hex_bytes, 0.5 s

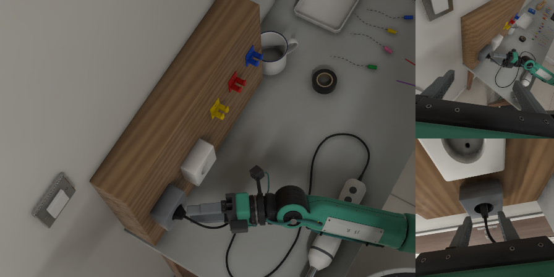R -163 1410 420, -100 1 -5, 1 100 0, 48. L -246 1146 179, 6 65 75, 100 -6 -3, 110. Camera 1560, -9 92 39, 100 9 0

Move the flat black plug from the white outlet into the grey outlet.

8027F850F7FB8017F26EE802803800800800800000
